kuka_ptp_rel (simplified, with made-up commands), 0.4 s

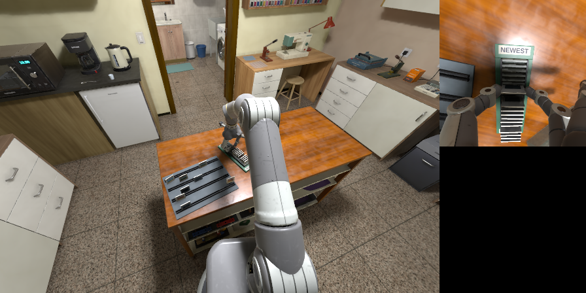R joints -2 53 2 75 -21 60 45, 734 27 63, 3 -5 -100, 58 -81 5, 45, tips 0 -34 176, 30 126 156, 0 34 179, -30 126 156. Torso joints 764. Camera 20 151 833, 68 -5 -73, -7 -100 0

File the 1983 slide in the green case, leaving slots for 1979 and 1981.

GRIP(44.8)
SET_thumb({thumb_x 0.0, thumb_y -6.5, thumb_z 0.5})
SET_middle({middle_x 0.0, middle_y 11.0, middle_z 2.5})
